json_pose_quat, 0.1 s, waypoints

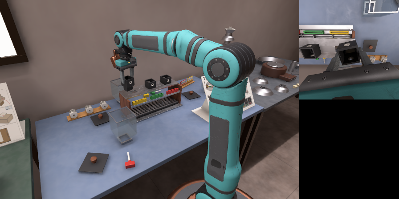R 683 -51 265, 0 0 -100, 2 100 0, 53. Base. Camera -47 526 668, 60 -62 -50, -72 -69 -1
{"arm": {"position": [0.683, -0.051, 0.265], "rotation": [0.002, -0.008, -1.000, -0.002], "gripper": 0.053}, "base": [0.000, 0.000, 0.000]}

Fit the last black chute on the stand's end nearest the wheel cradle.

{"arm": {"position": [0.706, -0.107, 0.238], "rotation": [-0.001, -0.122, -0.993, 0.002], "gripper": 0.043}, "base": [0.001, 0.000, 0.000]}
